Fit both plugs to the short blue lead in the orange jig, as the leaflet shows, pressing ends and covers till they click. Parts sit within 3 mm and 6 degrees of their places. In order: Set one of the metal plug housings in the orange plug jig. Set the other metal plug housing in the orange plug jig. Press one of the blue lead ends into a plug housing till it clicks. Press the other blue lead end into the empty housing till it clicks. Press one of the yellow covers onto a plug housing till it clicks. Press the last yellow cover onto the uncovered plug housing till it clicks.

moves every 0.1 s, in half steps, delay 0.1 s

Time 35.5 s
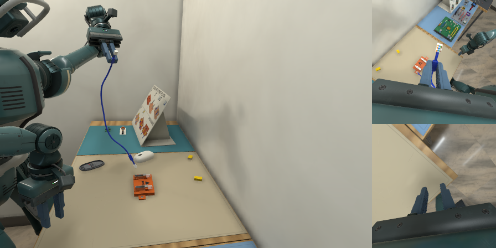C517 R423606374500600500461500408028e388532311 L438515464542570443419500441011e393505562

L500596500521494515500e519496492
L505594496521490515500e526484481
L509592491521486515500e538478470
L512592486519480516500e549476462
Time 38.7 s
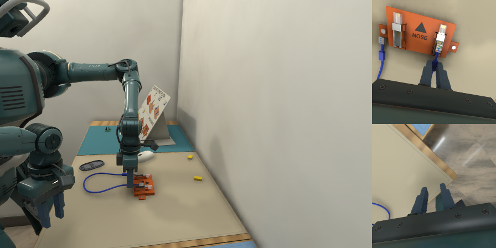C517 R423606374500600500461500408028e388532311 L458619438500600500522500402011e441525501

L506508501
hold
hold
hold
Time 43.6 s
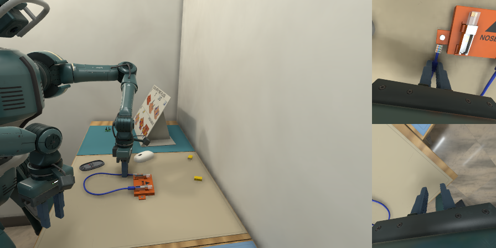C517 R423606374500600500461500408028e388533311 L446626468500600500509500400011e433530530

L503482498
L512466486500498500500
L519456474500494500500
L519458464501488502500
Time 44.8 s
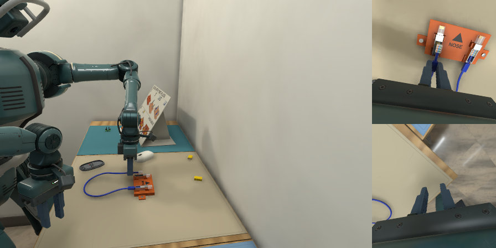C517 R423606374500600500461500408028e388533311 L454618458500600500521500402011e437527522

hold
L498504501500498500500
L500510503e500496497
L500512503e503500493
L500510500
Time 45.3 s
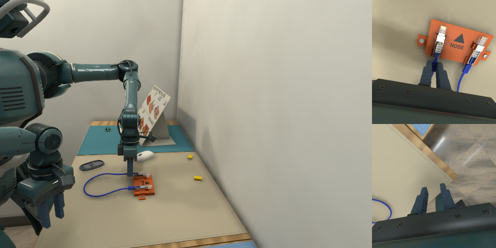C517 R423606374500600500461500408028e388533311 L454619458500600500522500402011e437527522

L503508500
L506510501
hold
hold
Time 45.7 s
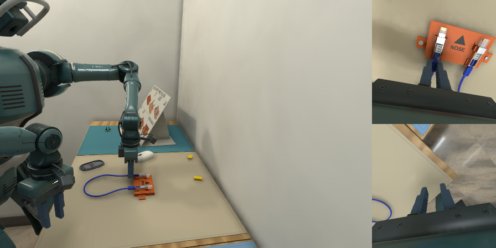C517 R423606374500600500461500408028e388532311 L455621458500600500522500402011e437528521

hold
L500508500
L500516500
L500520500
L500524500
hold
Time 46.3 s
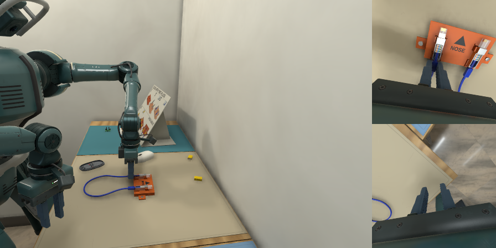C517 R423606374500600500461500408028e388532311 L455622458501600500522500402011e437529521

hold
hold
L500510500
L500502500500500503514
hold
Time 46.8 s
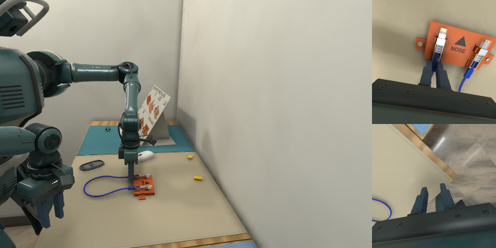C517 R423606374500600500461500408028e388532311 L455622458501600500522500402011e437529521

hold
L499502498
hold
hold
L499488498
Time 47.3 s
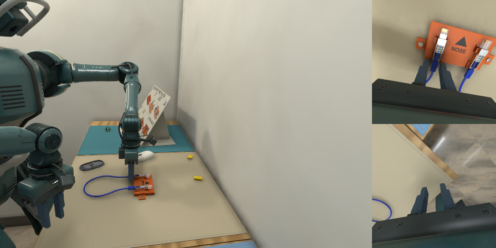C517 R423606374500600500461500408028e388532311 L455622459500600500522500403025e437529521

L502474499500500500512
L514452502500502497500
L529442506501504494500
L561450510501510487500
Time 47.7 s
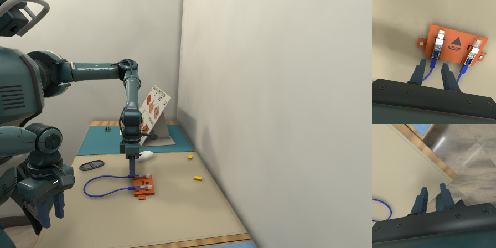C517 R423606374500600500461500408028e388532311 L457615459501600500521500402037e437526522

L594466514502516482500
L613480517502518476500e501492492
L622490518501518474500e503496488
L624500519501520474500
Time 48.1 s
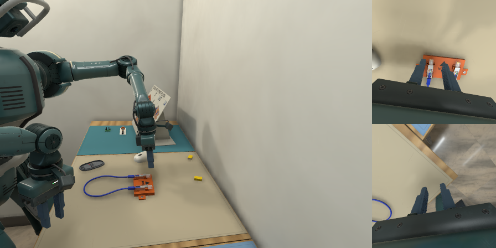C517 R423606374500600500461500408028e388532311 L477608462516599500510499400037e436523523

L626508518500520473500
L622520516500520473500
L619526515499518474500
L604528514498516477500
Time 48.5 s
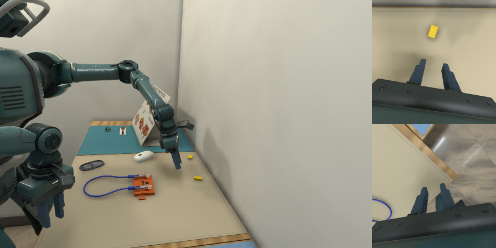C517 R423606374500600500461500408028e388532311 L504610466534594497495499400037e438527519

L587524511498514480500
L562518507499510486500
L538512505500506490500
hold
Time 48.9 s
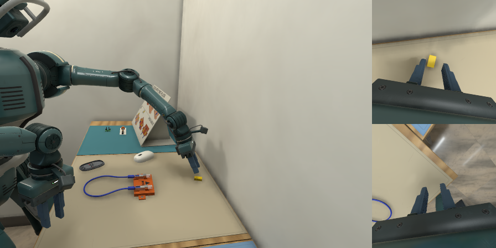C517 R423606374500600500461500408028e388532311 L520614468545589494486500401037e440536514

L504502499
hold
hold
L500512500
L500526503
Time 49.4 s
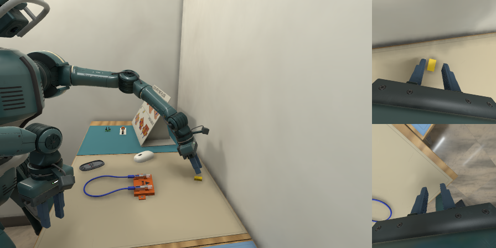C517 R423606374500600500461500408028e388532311 L522615468546588493485500401037e440537513

L501534504
L500532503
L498528501
L500522500
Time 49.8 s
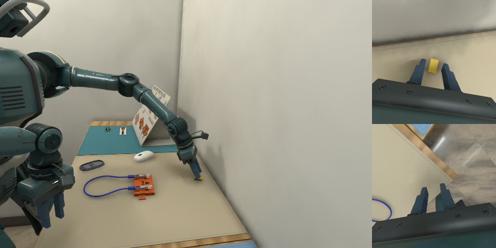C517 R423606374500600500461500408028e388532311 L522621469546588493485500401037e440541511

L500512500
L500504500
L500500500500502500500
L500500500500502500463
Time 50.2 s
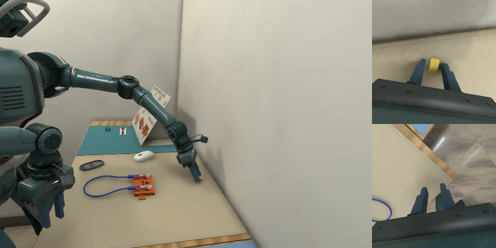C517 R423606374500600500461500408028e388532311 L522624469546588493485500401037e440543511

hold
hold
hold
hold
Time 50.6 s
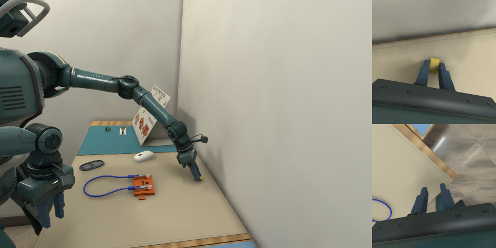C517 R423606374500600500461500408028e388532311 L522624469546588493484500401019e440543511

hold
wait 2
L500488500
L498474501
L496454498500498500500
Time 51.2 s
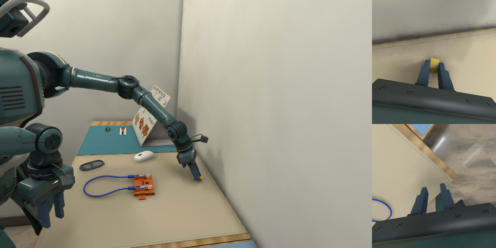C517 R423606374500600500461500408028e388532311 L522623469546588493484500401019e440542511

L488440494e498452518
L468440483500494500500e498442518
L442452470500488500500
L423468462500484500500
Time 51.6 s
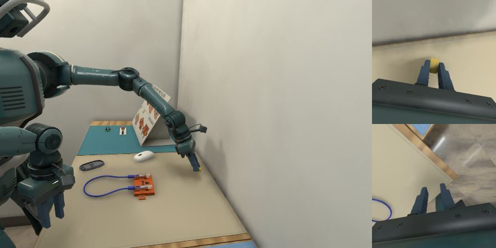C517 R423606374500600500461500408028e388532311 L518612467547588493486500401019e439533515

L412482457501482502500
L409492452501482502500
L408498451502482499500
L408504451502482499500e505484469
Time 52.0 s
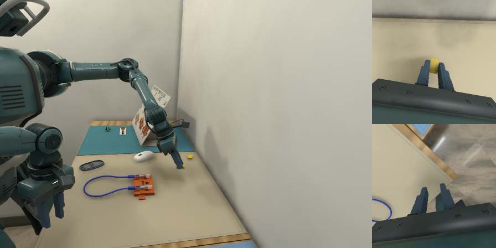C517 R423606374500600500461500408028e388532311 L500607458547588499499500400019e439525516

L406510452501482502500
L409516452501482502500
L413522454500482500500
L425524461500484500500
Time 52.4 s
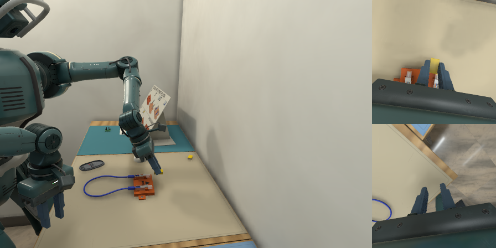C517 R423606374500600500461500408028e388533311 L480609447547588506512500401019e440523508

L441524469500488500500
L464526481500492500500
L485526493
L497518500
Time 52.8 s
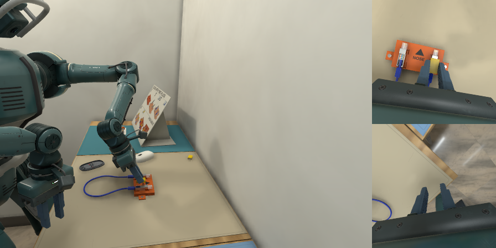C517 R423606374500600500461500408028e388533311 L467614441546588510522500402019e442528500

hold
hold
hold
L500504500498502501500
L500508500498504501500
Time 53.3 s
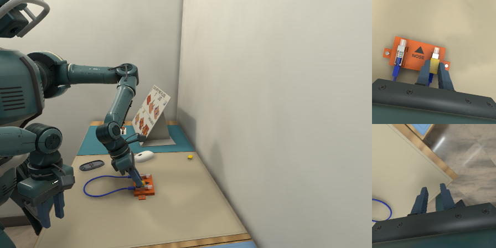C517 R423606374500600500461500408028e388533311 L467617440546588510522500402019e442529499

L500514500500504500500
L500518500e501506494
L500520500e501506487
L499520498e501512494
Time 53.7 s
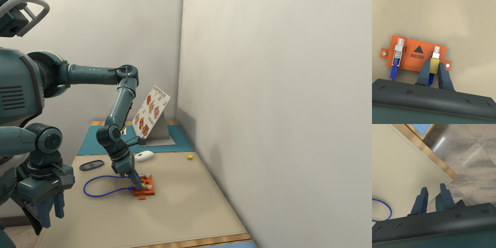C517 R423606374500600500461500408028e388532311 L467620440546588509520500402019e442531499

L499520498e501512494
L497526500e500516493
L499526498
hold
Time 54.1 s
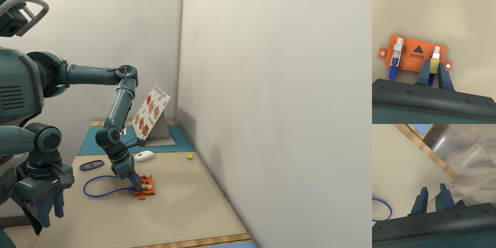C517 R423606374501600500461500408028e388532311 L467621440547587510520500402019e442531498

hold
hold
L500514500
L500504500498500504514
L499502498
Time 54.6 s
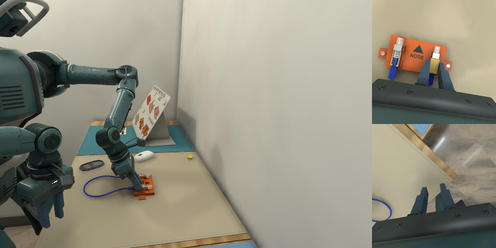C517 R423606374500600500461500408028e388532311 L467621440547588510520500402019e442531498

L500500500
hold
L500498500
hold
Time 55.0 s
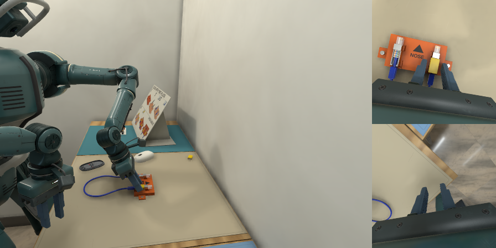C517 R423606374500600500461500408028e388532311 L467621440546588509520499402033e442531499

hold
L500486500
L501472502500500500508
L508456514500496500500
L518446529501490502500
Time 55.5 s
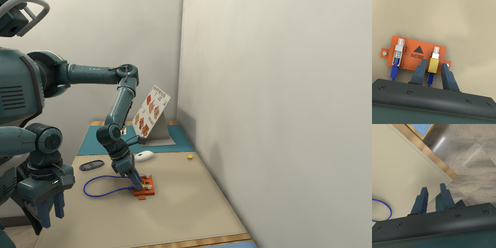C517 R423606374500600500461500408028e388532311 L467618440546588509520499402038e442529500

L535456556501482502500
L551474581500474503500e490480554
L560486597500466503500e488486555
L562490600500464500500e487494554
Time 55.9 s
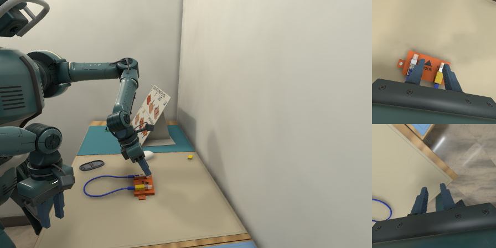C517 R423606374500600500461500408028e388532311 L474609452543589515533500405041e440524509

L564494602500464500500e486500549
L564498602500466500500e488504541
L562502600500466500500e491508531
L562508600500464500500
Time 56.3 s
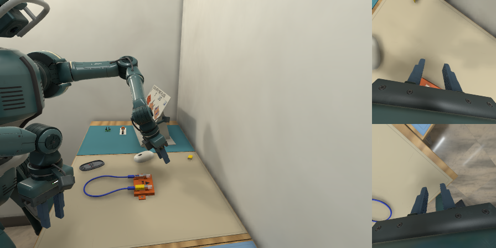C517 R423606374500600500461500408028e388533311 L488607474538589525556500417041e437523520

L562514600501464502500
L562518600503466500500
L561522599502466499500
L558524594502466499500
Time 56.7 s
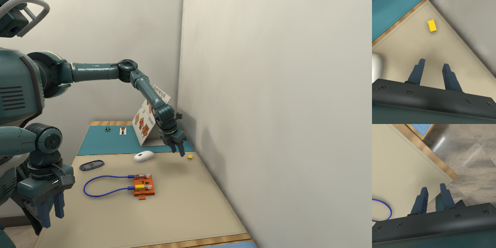C517 R423606374500600500461500408028e388532311 L501610496529589535576500435041e436528524

L551522584502470499500
L544518567502476499500
L531512547502484499500
L519506526502492499500
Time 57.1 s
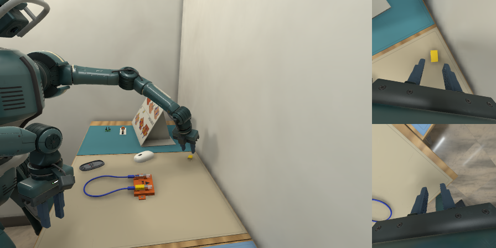C517 R423606374500600500461500408028e388532311 L513614515521589541589500454041e438536520

L508502511
hold
L502500499500500500500
hold
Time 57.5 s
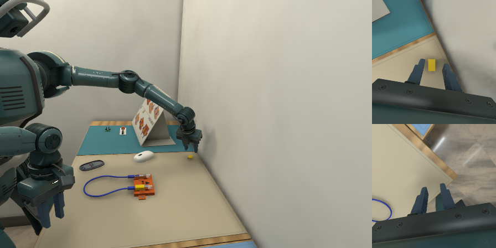C517 R423606374500600500461500408028e388533311 L515615519520588542590500457041e438538518

hold
L497514500
L497526500
L497532500
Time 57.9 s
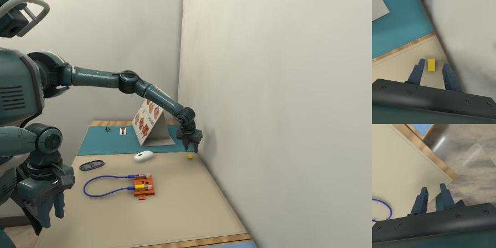C517 R423606374500600500461500408028e388533311 L515616519520588542591500457041e438539518

L497532500
L497528500
L500522500
L500512500
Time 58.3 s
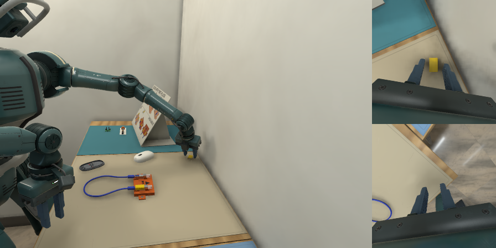C517 R423606374500600500461500408028e388533311 L514622518520588542590500457041e438543516

hold
L500500500
L501500502500500500460
L500500500
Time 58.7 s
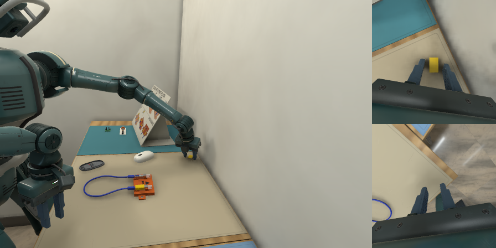C517 R423606374500600500461500408028e388533311 L514624518520588543590500457041e438544516

hold
hold
hold
hold
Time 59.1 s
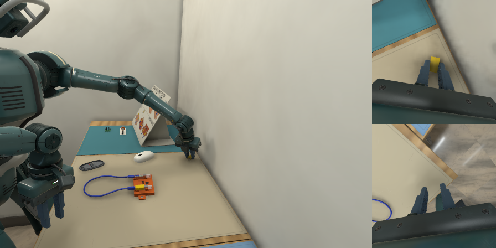C517 R423606374500600500461500408028e388533311 L514624518520588542590500457019e438544516

hold
hold
L500488500
L500472500
L496450495500502500500
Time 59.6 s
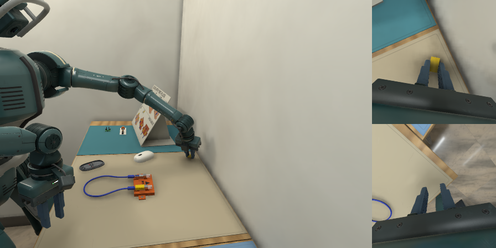C517 R423606374500600500461500408028e388533311 L514622518520588543590500457019e438543516

L491436487499506498500
L472442468498516501500e489440543
L453456448498524501500e485442541
L438472431500532500500
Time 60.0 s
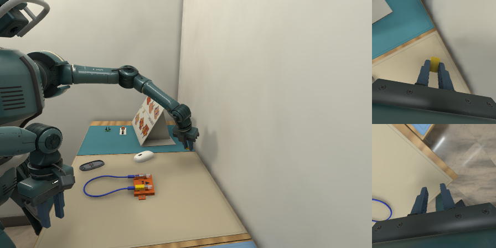C517 R423606374500600500461500408028e388532311 L510610513523589540586500450019e437533523

L429482423500536500500
L426490421498536501500
L427494419498536501500
L428500417500536500500
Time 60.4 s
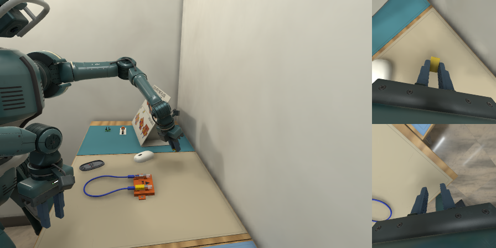C517 R423606374500600500461500408028e388532311 L495607497533589532571499429019e433525530

L426504418500538500500e503488490
L426508418500538500500e507490483
L426514418500536500500e511496475
L427518419500536500500
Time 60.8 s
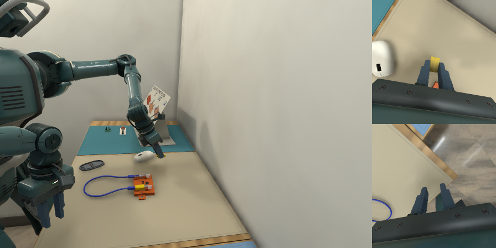C517 R423606374500600500461500408028e388532311 L479608479541589522548500412019e434522529

L431518421500536500500
L440520430500530500500
L451522446500524500500
L472524468500514500500
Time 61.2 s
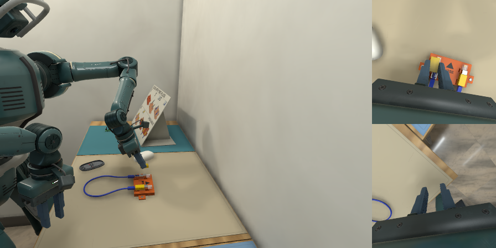C517 R423606374500600500461500408028e388533311 L465612463545588512526500403019e437524521

L489526488e506512488
L498518497e504506495
Le502500499
hold
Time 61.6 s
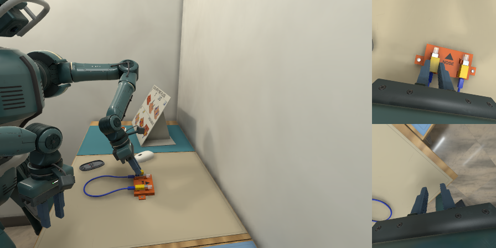C517 R423606374500600500461500408028e388532311 L462617460546588510522500402019e438527517

L501500502500500500500
L500500500
L497504502500502500500
L494510502500504500500
L496516501500504500500
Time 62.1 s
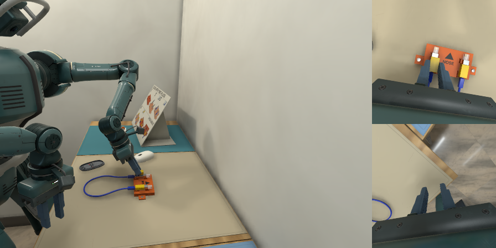C517 R423606374500600500461500408028e388532311 L462617460546588510521500402019e438527517

L499518498
L500520500
L500520500
L500520500
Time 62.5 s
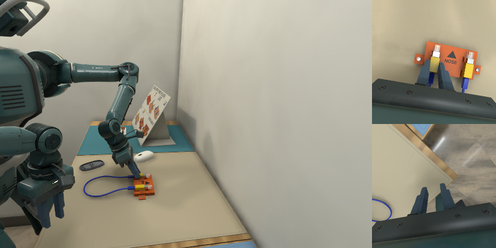C517 R423606374500600500461500408028e388532311 L461621460546588509519500402019e439529517

L500526500
hold
hold
hold
hold
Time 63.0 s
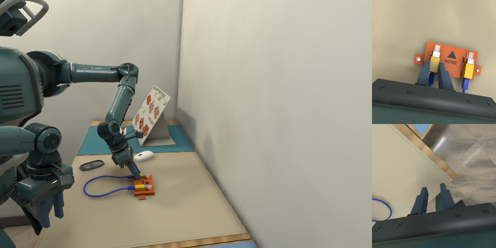C517 R423606374500600500461500408028e388532311 L461621460547588510520500402019e439530517

L500514500
L500504500500502503514
L500502500e500492500
L500500500498500501500
hold
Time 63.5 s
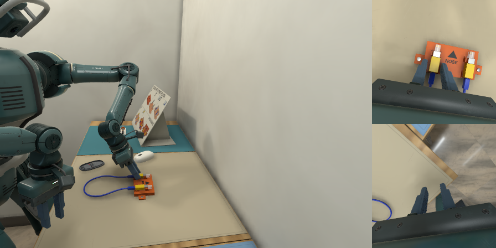C517 R423606374500600500461500408028e388533311 L461621460546588509519500402033e439530517

hold
hold
hold
L500490500
L500476500500500500540
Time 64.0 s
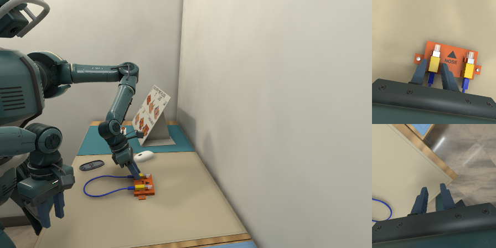C517 R423606374500600500461500408028e388533311 L461621460546588509519500402033e439529517

L499456496497500507540
L497440492497500517540
L495434486496500535540
L490436480493500549540
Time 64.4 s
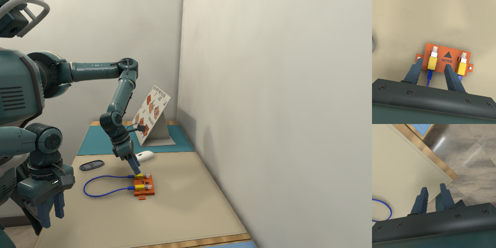C517 R423606374500600500461500408028e388533311 L461612459541591508519500402054e437524520

L491440477491502549532
L492450479492502543500e497484502
L494466485493500532500
L496478491497500520500
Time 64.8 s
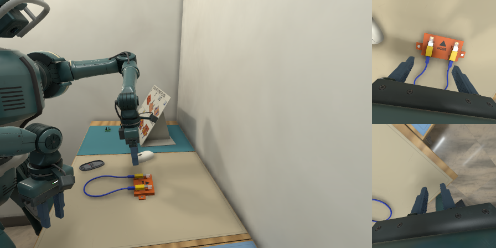C517 R423606374500600500461500408028e388533311 L460599455509600502519500402090e436518522

L498490497499500508500
hold
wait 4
L500502500
hold
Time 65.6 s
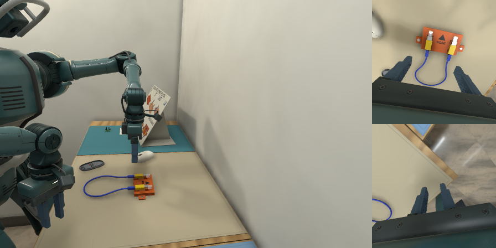C517 R423606374500600500461500408028e388533311 L459596453500600500519500402095e436518521

hold
hold
hold
hold
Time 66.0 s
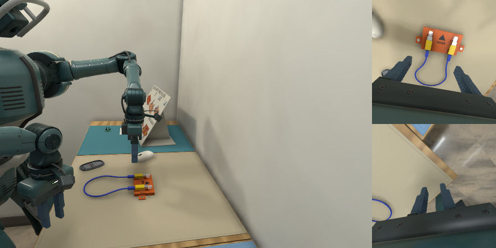C517 R423606374500600500461500408028e388533311 L459596453500600500519500402095e436518521

hold
hold
hold
hold
